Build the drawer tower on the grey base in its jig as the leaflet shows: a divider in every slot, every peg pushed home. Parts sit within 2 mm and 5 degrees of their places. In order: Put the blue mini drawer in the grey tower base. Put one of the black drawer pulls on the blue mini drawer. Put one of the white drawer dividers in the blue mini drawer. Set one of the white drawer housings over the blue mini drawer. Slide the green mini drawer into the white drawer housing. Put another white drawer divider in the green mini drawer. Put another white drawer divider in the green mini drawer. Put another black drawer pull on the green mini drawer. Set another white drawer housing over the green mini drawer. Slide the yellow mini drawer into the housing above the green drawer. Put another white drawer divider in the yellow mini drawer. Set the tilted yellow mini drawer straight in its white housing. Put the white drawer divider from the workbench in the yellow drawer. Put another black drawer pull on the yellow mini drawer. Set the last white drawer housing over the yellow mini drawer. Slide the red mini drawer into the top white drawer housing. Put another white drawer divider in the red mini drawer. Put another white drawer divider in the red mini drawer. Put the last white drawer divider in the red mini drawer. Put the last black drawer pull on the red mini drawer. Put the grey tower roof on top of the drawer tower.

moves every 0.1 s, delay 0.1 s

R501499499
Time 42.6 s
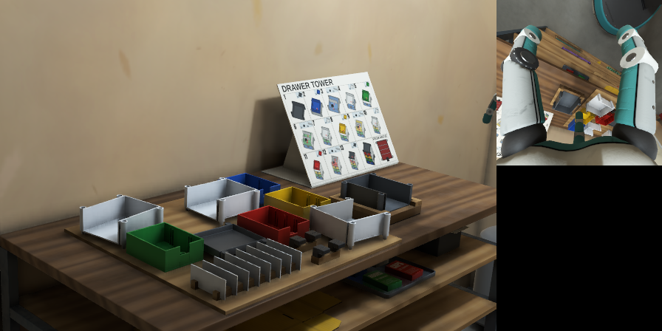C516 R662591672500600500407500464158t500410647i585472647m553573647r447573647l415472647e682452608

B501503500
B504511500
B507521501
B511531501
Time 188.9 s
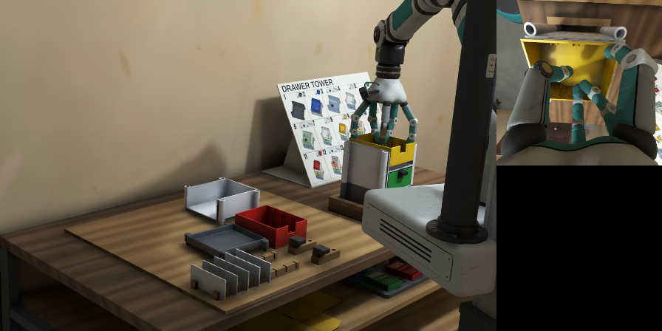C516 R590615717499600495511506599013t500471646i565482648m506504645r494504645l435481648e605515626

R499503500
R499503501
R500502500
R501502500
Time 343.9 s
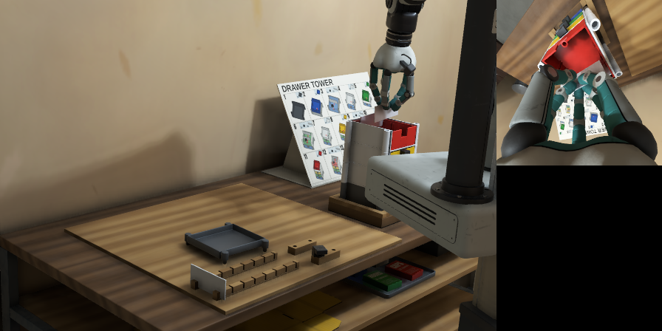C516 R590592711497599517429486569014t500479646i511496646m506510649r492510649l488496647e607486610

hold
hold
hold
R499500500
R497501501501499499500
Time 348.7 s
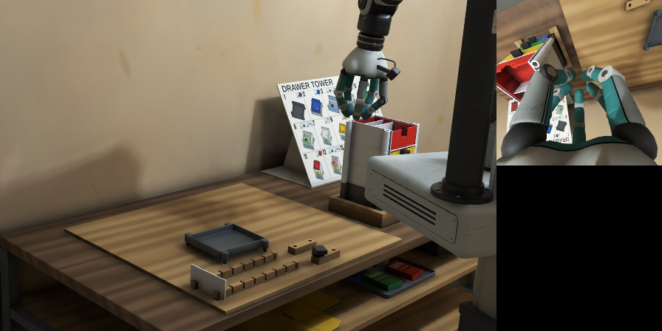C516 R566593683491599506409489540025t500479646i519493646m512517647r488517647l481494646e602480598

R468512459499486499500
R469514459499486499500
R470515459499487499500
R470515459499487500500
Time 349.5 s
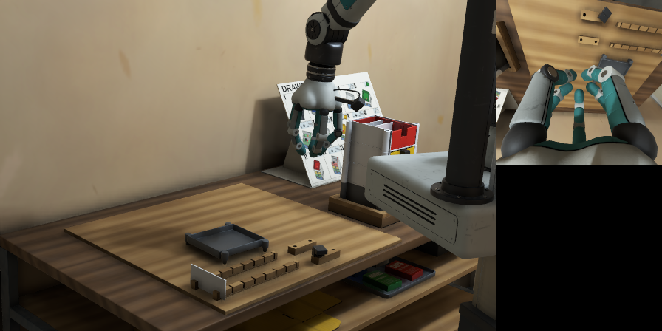C516 R537607647494600501400494500025t500479646i519493647m512517647r488517647l481494646e593478588

R470516459500487500500
R470516460500487500500
R470515460499486499500
R470516459499486499500
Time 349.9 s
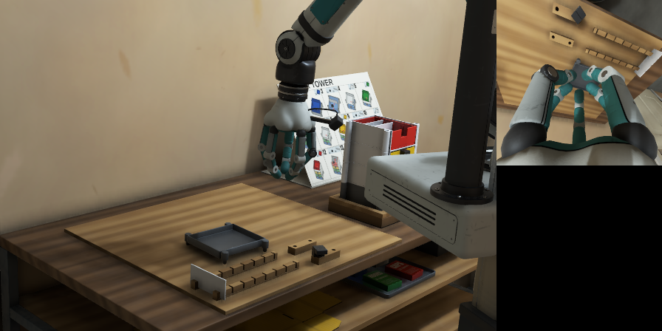C516 R523614628496600500402496479025t500479646i519493647m512516647r488517647l481494646e585480585

R470516459500487500500
R469516460500487500500
R469516460500487500500
R470516459500487499500
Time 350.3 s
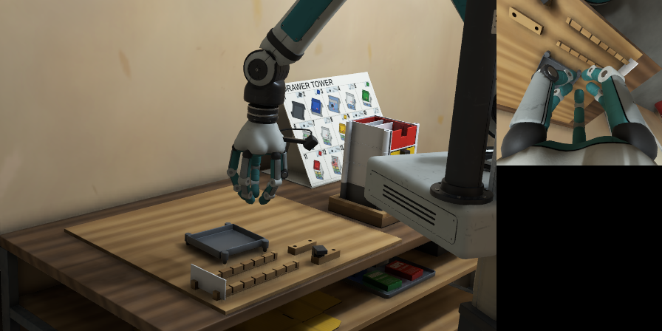C516 R509622610498600500409498459025t500479646i519493647m512516647r488517647l481494646e574483582

R470515459500486499500
R469515460500486500500
R470516461500487500500
R477520468500489500500
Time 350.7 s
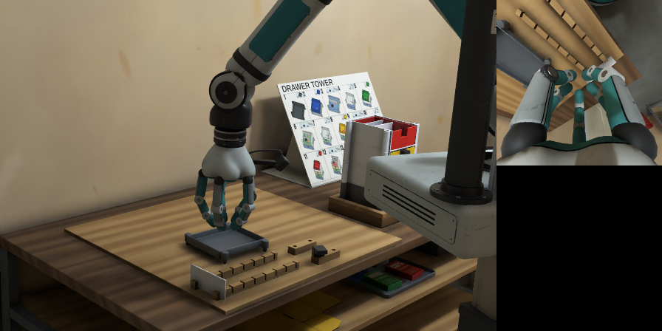C516 R495630592500600500419500441025t500479646i519493647m512516647r488517647l481494646e562490576

R484523477500492500500
R491521488
R497516496
R501507499
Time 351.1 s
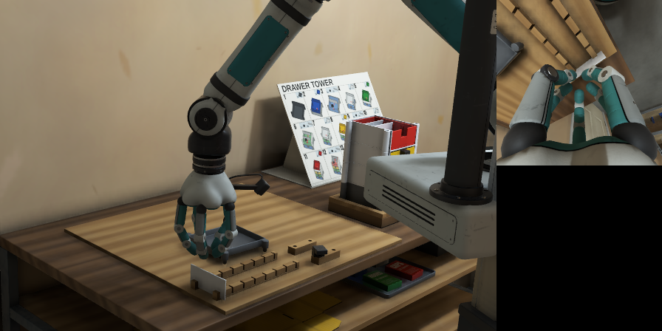C516 R488640583501600500425501433025t500479646i519493647m512516647r488517647l481494646e553497572

R502501500
R501499500500499500500
R501499500
hold
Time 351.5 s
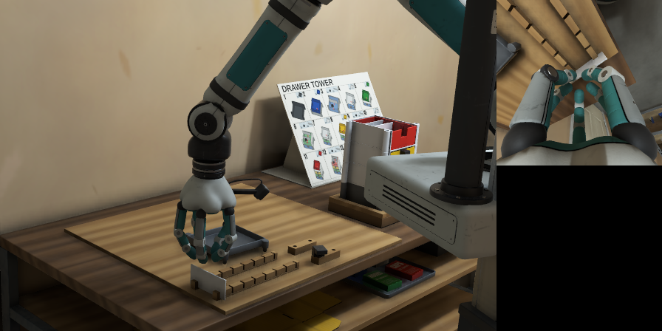C516 R488641583500600500426500433025t500479646i519493647m512516647r488517647l481494646e551499573

hold
R504503497500499501500
R506509495500497501500
R506514495500496500500
R505517495500496500500
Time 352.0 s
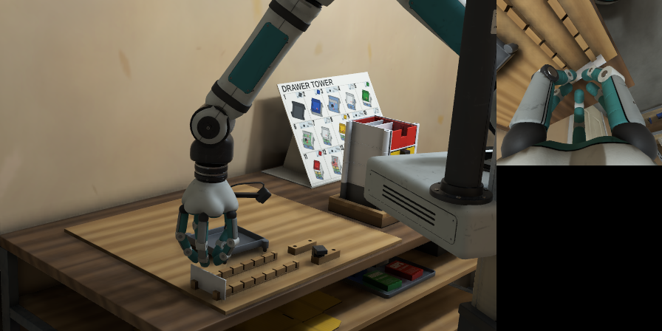C516 R489643582500600500427500431025t500479646i519493647m512516647r488517647l481494646e551499572

R503514497
R502508499
R501503500
hold
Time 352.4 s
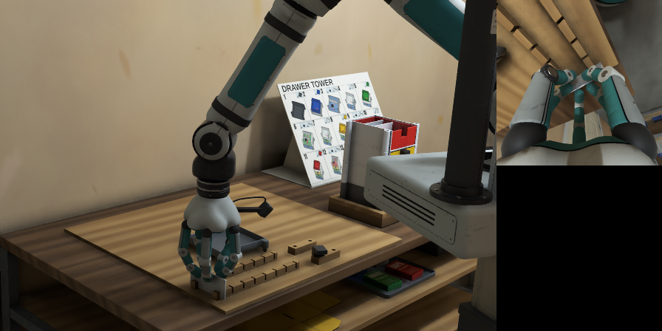C516 R490649581500600500430500429025t500479646i519493647m512516647r488517647l481494646e548502572

hold
Ri495502500m497496500r503496500l505502500
hold
Ri495502500m497496500r503496500l505502500
Ri495502500m497496500r503496500l505502500
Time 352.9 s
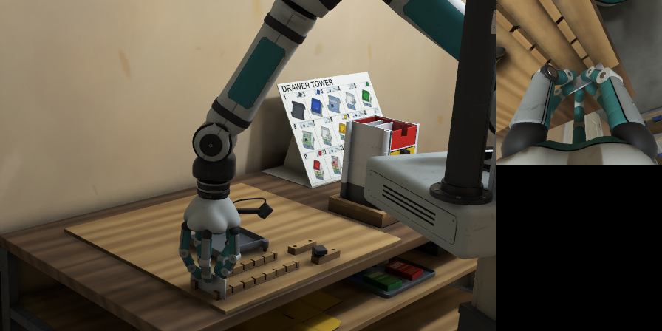C516 R490649581500600500430500429021t500479646i516495647m510514647r489515647l484495647e548503572

Rm497496499r503496499
Ri496501499m497496499r504495499
Ri495502498m497496500l504501499
Ri494503496m497496499r503496499l505502498
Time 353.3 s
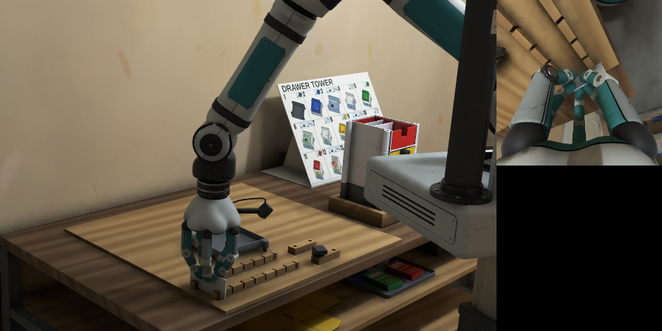C516 R490649581500600500430500429016t500479646i513495648m508511648r492511648l487495647e548502572

Ri495504496m496494498r504494498l506504497
Ri496505496m496494497l505505496
Ri498506497l504506496
hold
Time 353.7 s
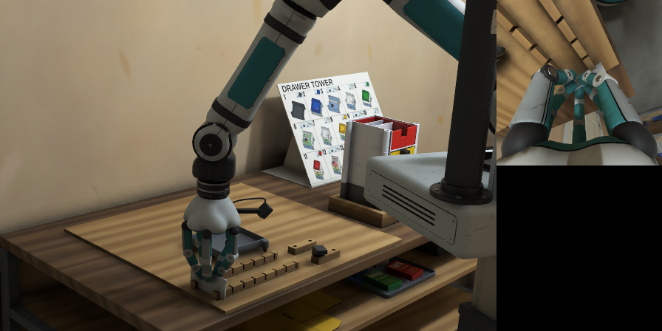C516 R490649581500600500430500429014t500479646i510495646m507510649r493510648l490495646e548502572

R501498499
R501489499
R501477500
R501462500
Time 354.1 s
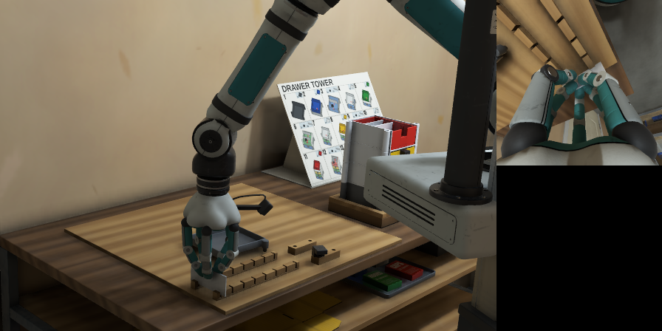C516 R490646581500600500430500429014t500479646i510496645m507510649r493510649l490496646e549501572

R503452501
R507450507500505500500
R512454515500511501500
R521465526500513501500
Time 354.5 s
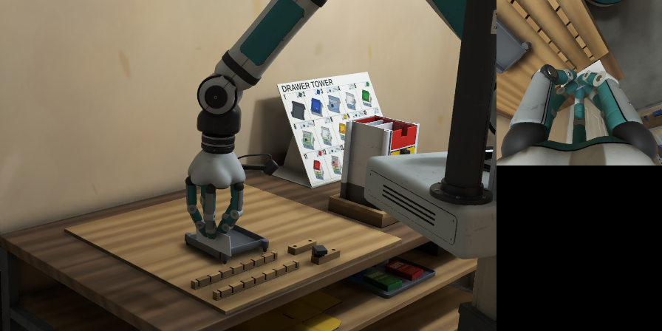C516 R492626583499600500426499433014t500479646i510496645m507510649r493510649l490496646e560490571

R528475535500514501500
R531482540500514501500
R532484540500514501500
R532484540500514501500
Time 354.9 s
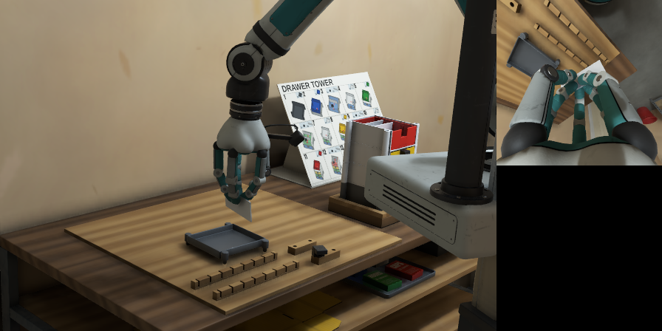C516 R504616599497600500413497450014t500479646i510496645m507510649r493510649l490496646e574482575

R531484540501514501500
R532484540501514501500
R532484540501514501500
R532484541501514501500
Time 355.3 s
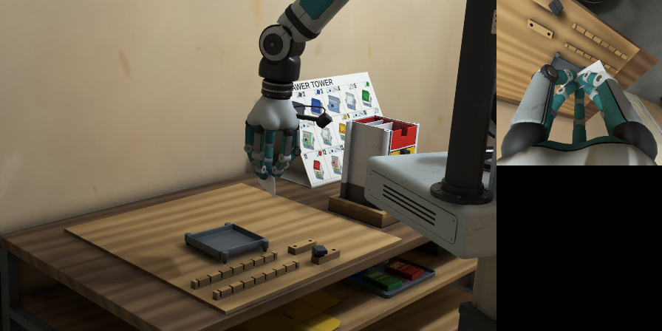C516 R518609618495600501405495470014t500479646i510496645m507510649r493510649l490496646e585478578

R532485540501514501500
R532485540501515501500
R532484540502515501500
R532484540502514501500
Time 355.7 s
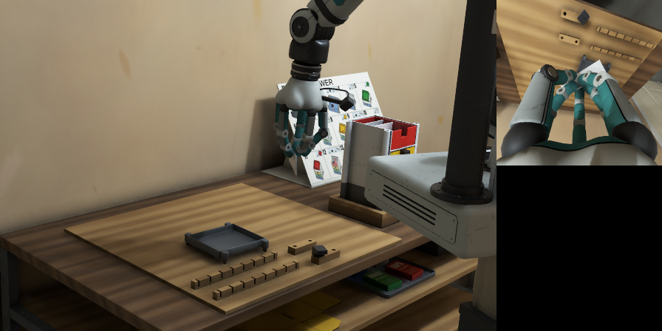C516 R531602636493600503401493492014t500479646i510496645m507510649r493510649l490496646e594476580

R532484539501514500500
R531484540502514500500
R531484540502514501500
R532484540502514501500
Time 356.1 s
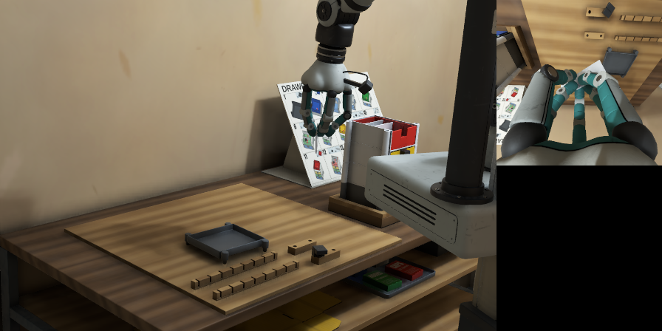C516 R545595654492599507401492514014t500479646i510496645m507510649r493510649l490496646e599475582

R533485540502514500500
R533486539502514500500
R534487539502515501500
R537490538502515501500
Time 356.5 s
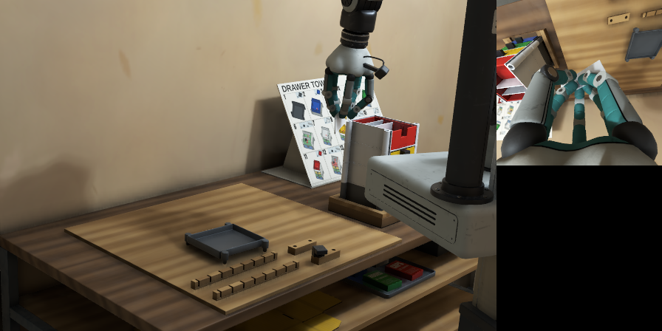C516 R559589673493599511407490535014t500479646i510496645m507510649r493510649l490496646e602475586

R538491537502514500500
R539493535502514500500
R540496534502514500500
R541498533502514500500
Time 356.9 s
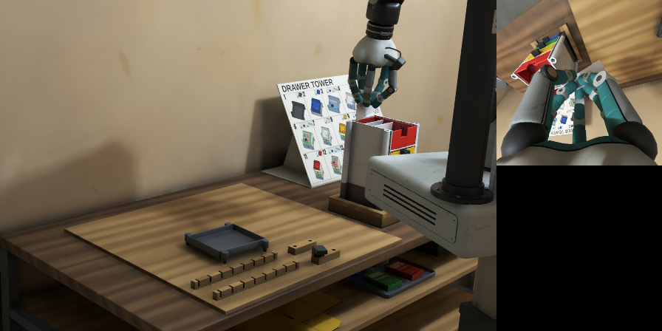C516 R576586690494599514417488555014t500479646i510496645m507510649r493510649l490496646e605477593

R541500532502514500500
R536505527501510500500
R528510521501506500500
R517513512
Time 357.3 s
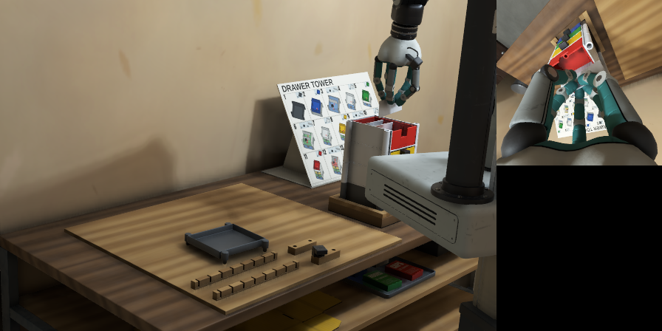C516 R592587703497599516428487568014t500479646i510496645m507510649r493510649l490496646e608481601

R507512505501501499500
R502507500
hold
hold
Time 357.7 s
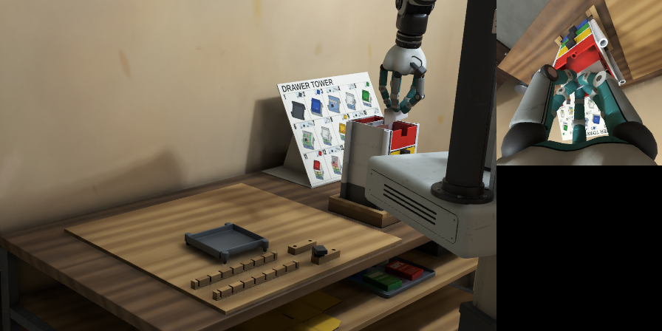C516 R595592706498599517429487569014t500479646i510496645m507510649r493510649l490496646e609483606

hold
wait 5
R500500499
R498501501501500501500
R497502502
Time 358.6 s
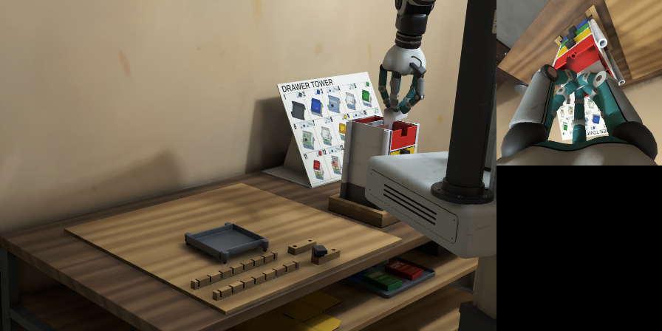C516 R595592706498598517429486569014t500479646i510496645m507510649r493510649l490496646e609483605

R497502502501499500500
R498503502
R500504501501500500500
R501504499
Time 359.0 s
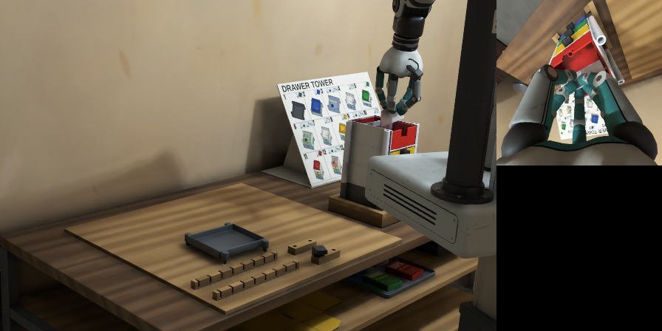C516 R593594707497598518429485568014t500479646i510496645m507510649r493510649l490496646e608483606

R499502497
R498500496500500501500
R500501498498500502500
R502503501496500504500
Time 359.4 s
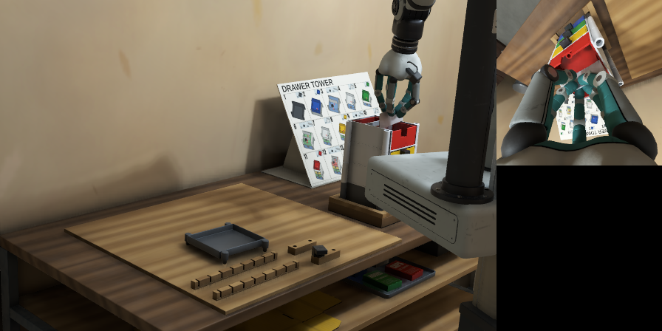C516 R593595706496598519429484569014t500479646i510496645m507510649r493510649l490496646e608483606

R503504502496500505500
R504504502496500505500
R503504501497500503500
R502504500
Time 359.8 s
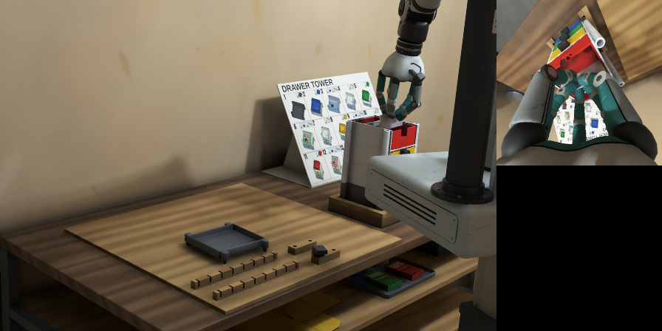C516 R593597707490599512430484570014t500479646i510496645m507510649r493510649l490496645e609486610

R501504499
R501505499
R502505499
R502504499
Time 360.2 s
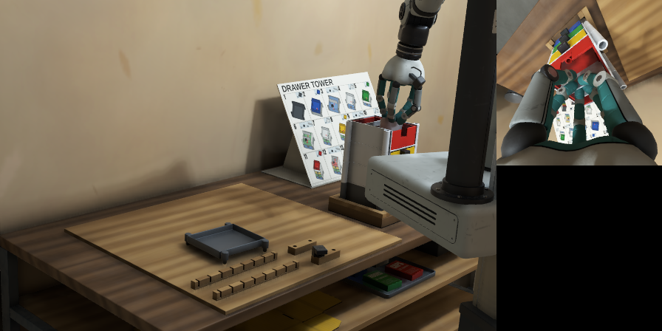C516 R594599707490599512430485570014t500479646i510496645m507510649r493510649l490496645e610487612

R501504499
R501505499
R501505499
R501504499
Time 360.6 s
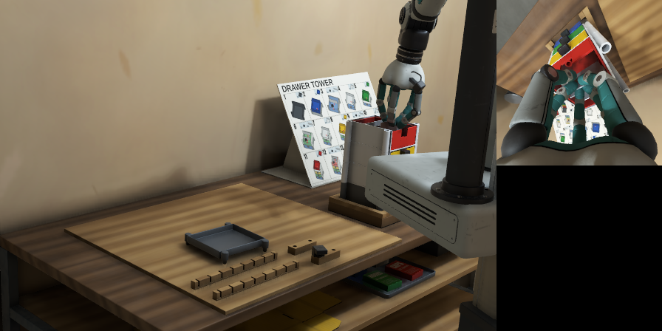C516 R594602707490599512430484570014t500479646i510496645m507510649r493510649l490496645e610487613

R500505499
R500505499
R501505499
R501505499
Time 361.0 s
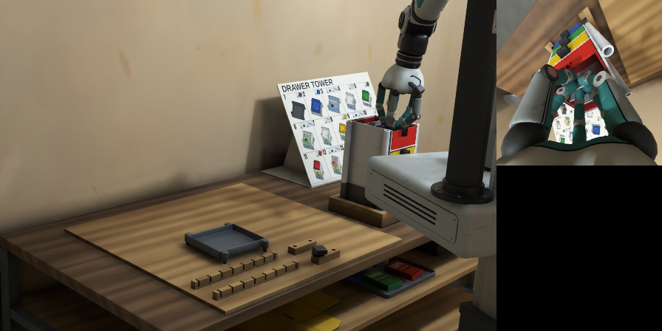C516 R594604707490599512430484570014t500479646i510496645m507510649r493510649l490496645e609488614

R501504499
R501502499
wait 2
Ri501500501m498496498r502496498l499500501
Ri500500501m499499499r500499499l499500500
Ri501500500m500501500r500501500
Rt500499500m500501500r499501500
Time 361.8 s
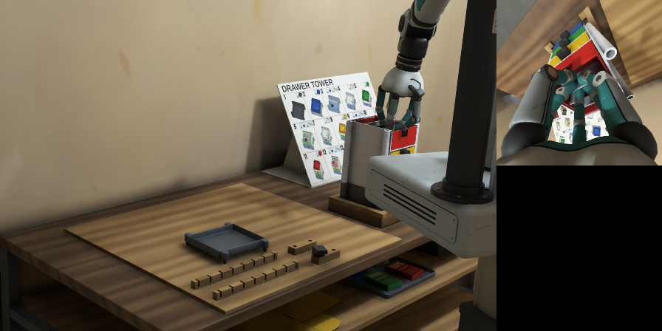C516 R594606707490599512430484570015t500479646i510495646m507511649r493511649l490495646e609489615

Rt500498500i502500499m501501500l499500500
R500500499i502500500r499501500l498500500
Rt500494500i505499500m503503499r497503499l495499500
Rt500490501i510498501m505506499r494507499l488497501
Rt500485501i513497501m508510499r492510499l485496501
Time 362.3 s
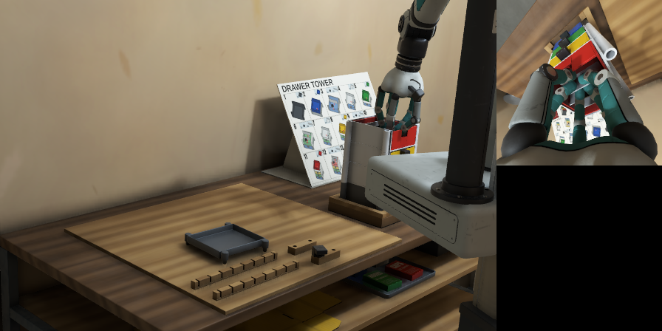C516 R594606707490599512430484570019t500478645i512495645m509513648r492513648l488495645e609489615

Rt500485501i513497501l485497501
Rt500486502i511498501m504506499r496506499l489498501
Ri504499501m503504500r497504500l497500501
Rt500496502i502500501m502503500l499500501
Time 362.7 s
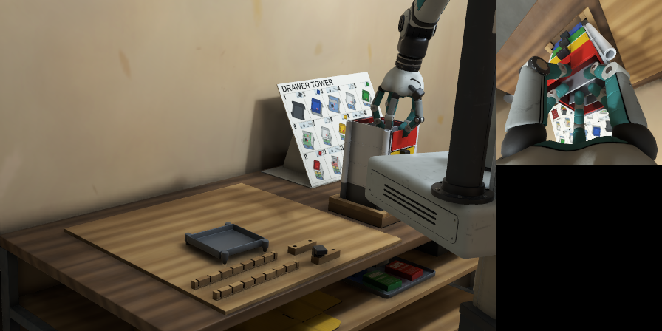C516 R594606707490599512430484570040t500466645i525492645m515520646r485520646l474491646e609489614

Rt500504502m501502501r499502501l500500501
Rt500508502
Rt500509497i485505493m491488493r509488493l516505493
Rt500509495m490487492r510486492
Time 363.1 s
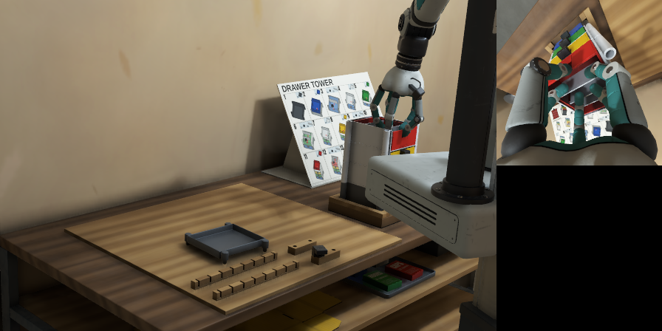C516 R594605707490599511430485570041t500469647i526492646m516522647r484522647l474491647e609489615

Rt500497501i504499502m502503501r498503501l497499501
R501496499t500498503
R501487499i512496506m507510506r492510506l488497505
R500478497t500499502i505498502m503504502r497504502l495499502
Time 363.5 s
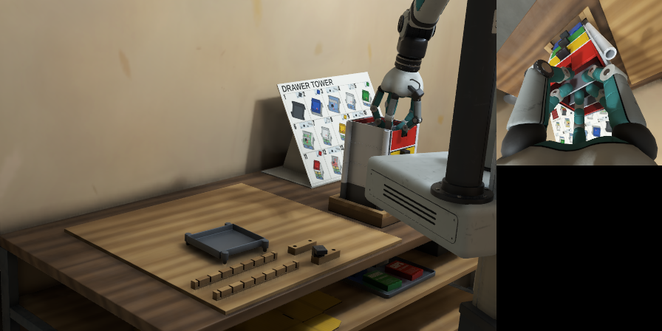C516 R594606707490599512430485570033t500473645i522493645m513519645r487519645l479493645e609489614

R496467492500500500500i501499500
R490465483499500499500t500501500
R480478471498500499500t500501500
R473493462498500499500
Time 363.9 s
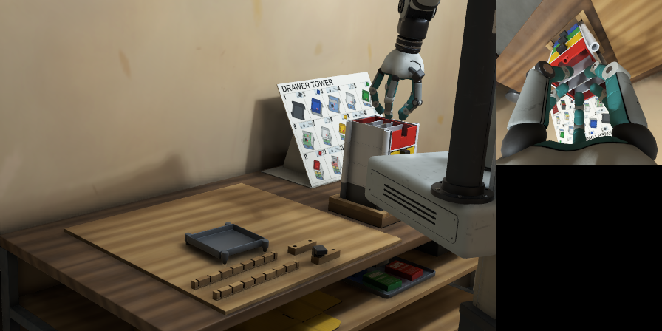C516 R592593704490599511430485570039t500472647i526491647m516523647r484522647l474492647e609484607

R471500458498500499500
R472503458498500499500
R473507458498500499500
R474511458498500499500
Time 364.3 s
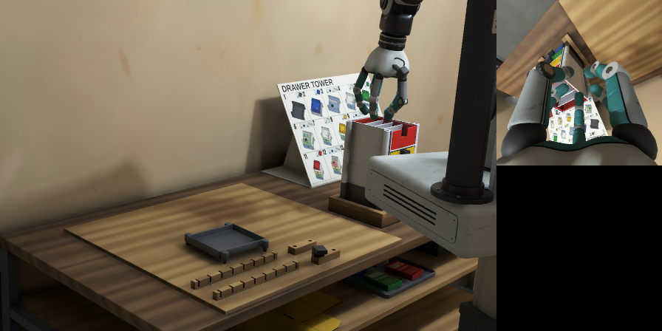C516 R579592686492599509430488570039t500473647i526491647m516523647r484522647l474492647e606478595

R476515458498499499500
R479519458498499499500
R481523459498500499500
R482526460
